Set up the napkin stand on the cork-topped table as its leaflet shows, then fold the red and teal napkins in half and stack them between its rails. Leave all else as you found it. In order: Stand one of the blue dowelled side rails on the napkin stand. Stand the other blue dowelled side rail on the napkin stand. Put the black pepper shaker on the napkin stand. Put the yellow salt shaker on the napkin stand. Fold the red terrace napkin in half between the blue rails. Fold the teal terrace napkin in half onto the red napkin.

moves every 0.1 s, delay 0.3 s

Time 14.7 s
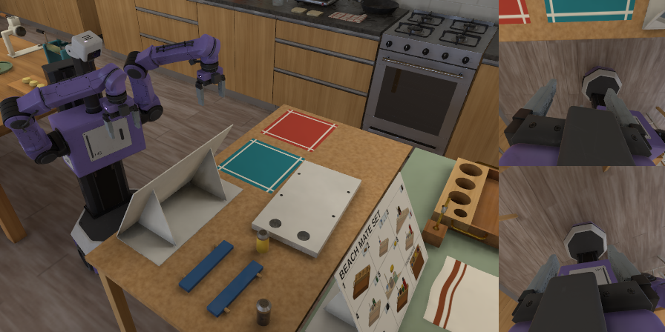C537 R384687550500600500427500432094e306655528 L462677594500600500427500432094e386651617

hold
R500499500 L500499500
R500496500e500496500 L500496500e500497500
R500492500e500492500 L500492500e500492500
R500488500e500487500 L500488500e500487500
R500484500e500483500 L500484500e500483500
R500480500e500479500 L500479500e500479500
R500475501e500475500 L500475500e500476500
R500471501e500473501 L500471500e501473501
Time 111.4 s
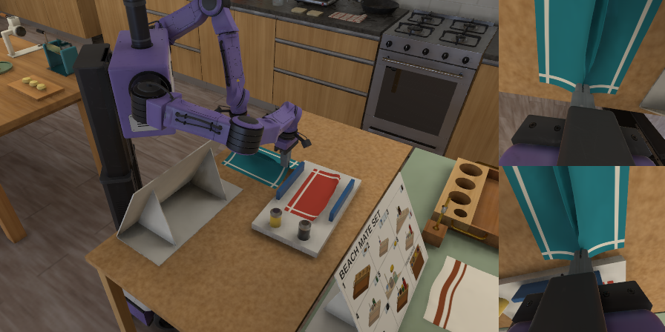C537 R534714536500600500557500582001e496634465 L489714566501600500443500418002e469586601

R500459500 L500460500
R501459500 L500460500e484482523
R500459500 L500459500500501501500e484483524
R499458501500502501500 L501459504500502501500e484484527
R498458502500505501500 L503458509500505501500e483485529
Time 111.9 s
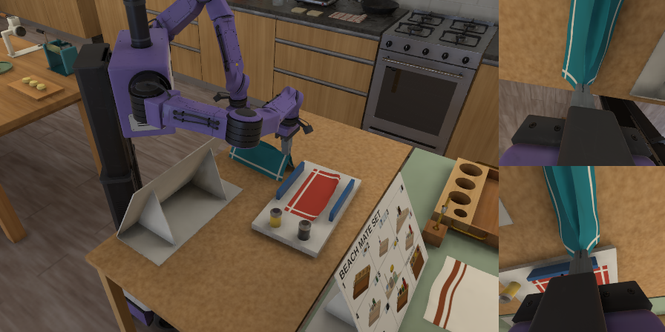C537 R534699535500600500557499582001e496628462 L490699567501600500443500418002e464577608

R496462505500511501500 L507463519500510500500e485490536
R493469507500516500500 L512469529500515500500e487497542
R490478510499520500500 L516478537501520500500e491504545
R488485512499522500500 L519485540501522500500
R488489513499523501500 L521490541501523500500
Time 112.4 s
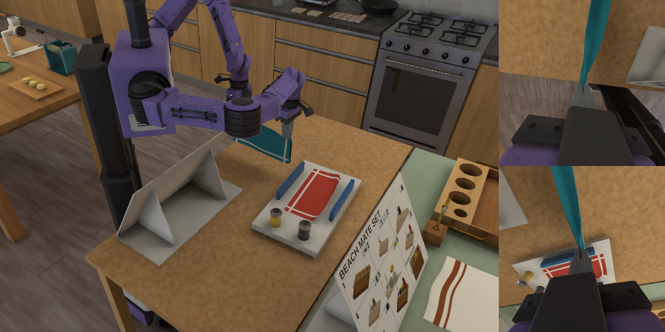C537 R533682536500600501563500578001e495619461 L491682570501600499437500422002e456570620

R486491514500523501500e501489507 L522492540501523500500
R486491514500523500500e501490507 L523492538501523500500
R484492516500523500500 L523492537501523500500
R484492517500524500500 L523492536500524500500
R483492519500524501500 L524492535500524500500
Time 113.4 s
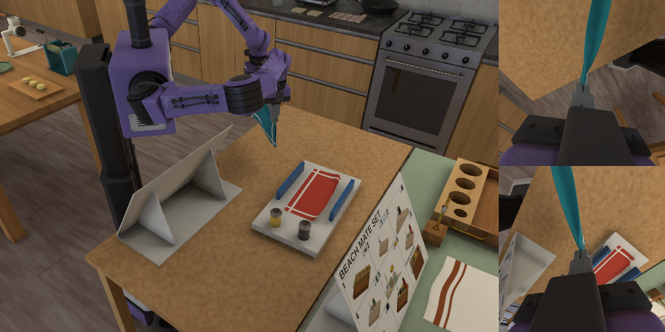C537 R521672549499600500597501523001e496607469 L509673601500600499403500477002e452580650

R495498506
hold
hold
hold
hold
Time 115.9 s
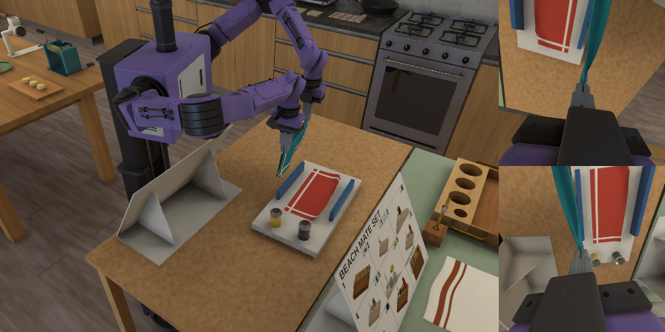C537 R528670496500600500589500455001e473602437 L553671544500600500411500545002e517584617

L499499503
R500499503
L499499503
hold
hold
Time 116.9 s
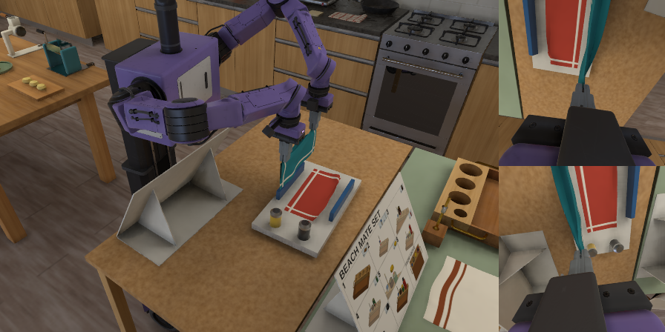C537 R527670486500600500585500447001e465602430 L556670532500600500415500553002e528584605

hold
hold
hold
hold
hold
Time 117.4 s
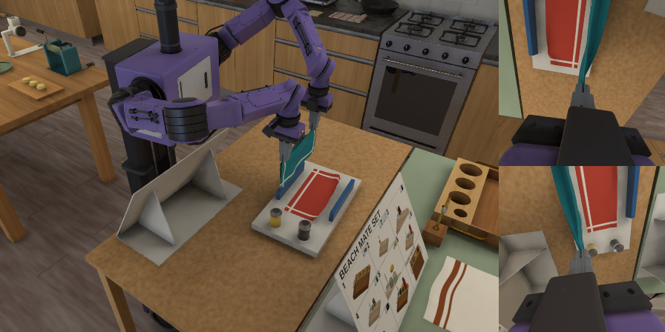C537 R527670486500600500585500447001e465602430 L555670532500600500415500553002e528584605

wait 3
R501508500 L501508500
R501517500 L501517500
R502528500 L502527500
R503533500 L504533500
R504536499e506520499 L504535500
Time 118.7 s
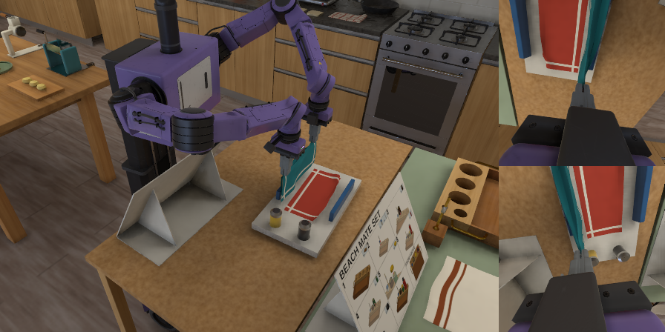C537 R529685485499600500585500447001e468609431 L557685532500600501415499553002e532589601

R523515485 L523515485e508518483
R523515485 L523515485e508520483
R522516486 L522516486e507520482
R521518486 L521518486e506521482
R521519487 L520519487
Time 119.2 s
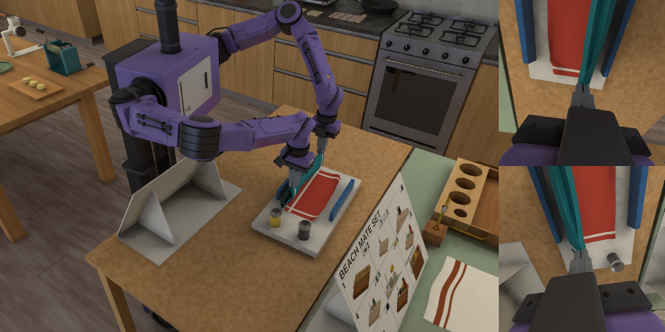C537 R537694481500600500585500447001e471615433 L565694527499600500415499553002e536596594

R520520487 L520520487
R520521488 L520520488
R519521488 L519521488
R517521489e507519510 L517521489
R515520490e506520509 L515521490
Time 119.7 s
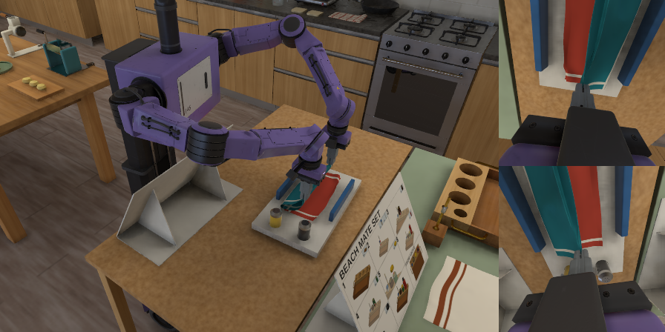C537 R545701475500600500585500447001e475621436 L574701521499600500415499552002e538605587

R512521492e505517509 L513520492
R511520493e506516510 L511520493
R509519494 L509519494
R508517495500500500523 L508518495500500499523
R505512497 L505512497
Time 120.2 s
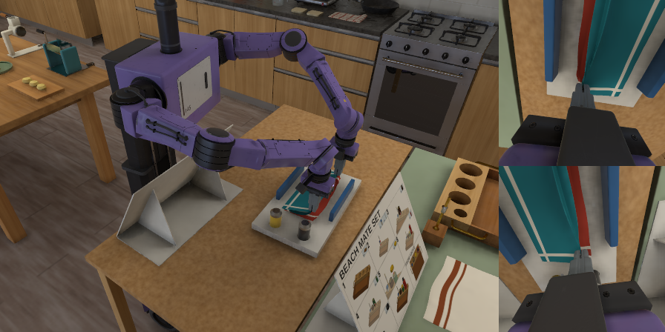C537 R552710471500600500585500447001e478629440 L581710517499600500415499553002e539615579

R503506498 L503506498
hold
hold
hold
hold
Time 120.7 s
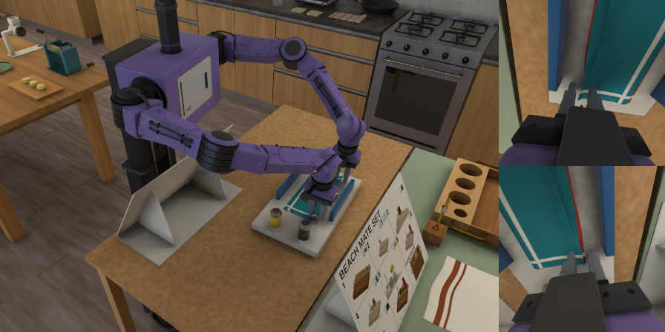C537 R555716470499600500585501447024e480633444 L583716516500600500415500552025e539621575

hold
R500491500 L500490500
R499479500 L500479500
R499462500 L499462500
R497449501500500500515e494473488 L497450501500500500515e500471514
R490442504 L490442505
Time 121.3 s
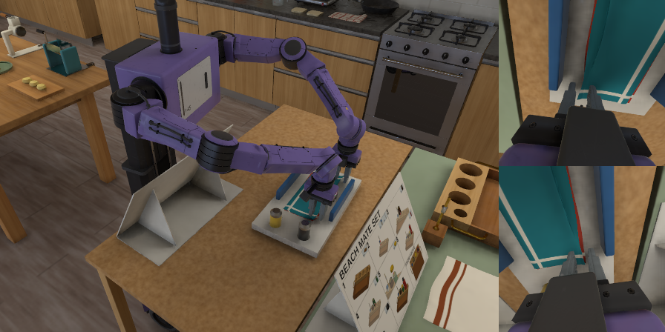C537 R555714470500600500585500447024e480633444 L583715516500600500415500552025e539621575

R480442509500500500530 L481441509500500501517
R466449516e479467476 L466449516
R453458522500499500513 L453457522500500501513
R445465525 L445465526
R444469525 L445469526e485463539
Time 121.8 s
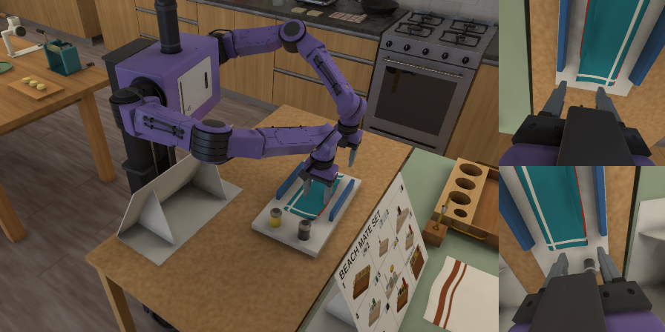C537 R551694471500600500585500447057e477621439 L580694517500600500415501552057e538608581

R453475521 L453475522501500501500e487474532
R465482516 L465482517
R479490509 L479490510
hold
hold
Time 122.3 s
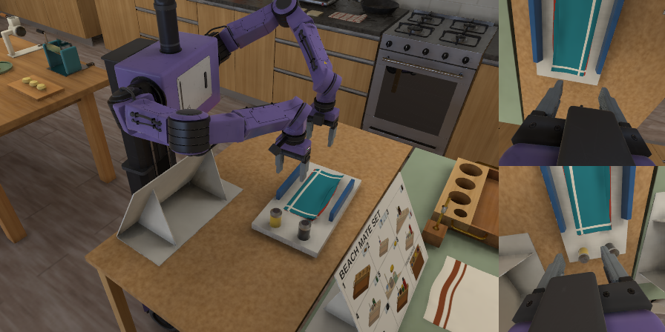C537 R531680480501600500585499448070e467609429 L559680526501600499415501552070e533591597

hold
hold
hold
hold
hold
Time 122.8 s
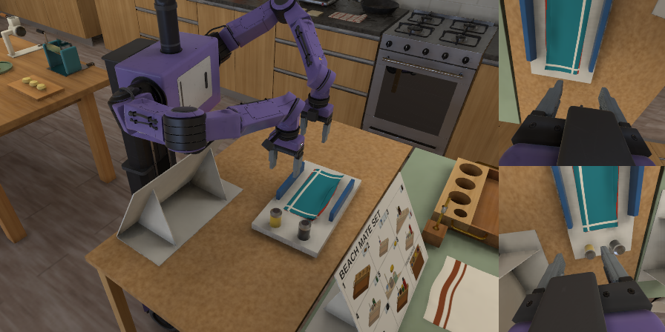C537 R527678482500600500585500448070e464607428 L556678528500600500415500552070e531588600

hold
hold
hold
hold
hold
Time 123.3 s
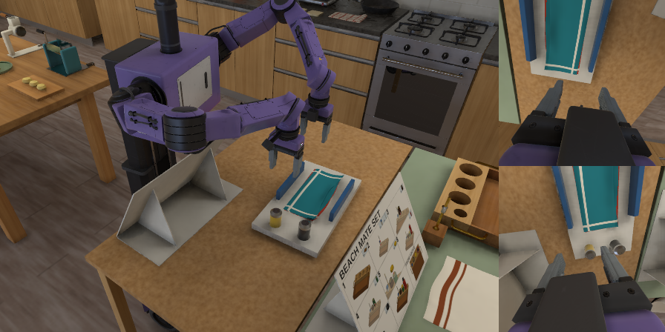C537 R527678482500600500585500448070e464607428 L556678528500600500415500552070e531588600

hold
hold
hold
hold
hold
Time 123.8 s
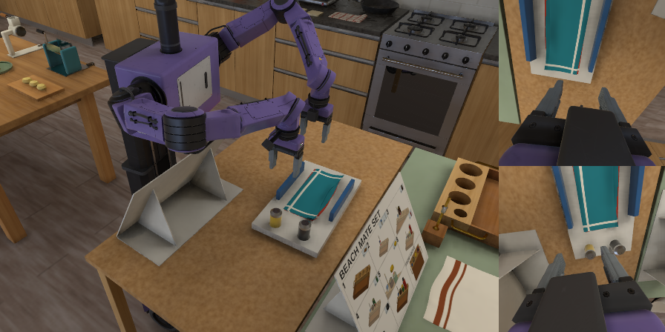C537 R527678482500600500585500448070e464607428 L556678528500600500415500552070e531588600

done
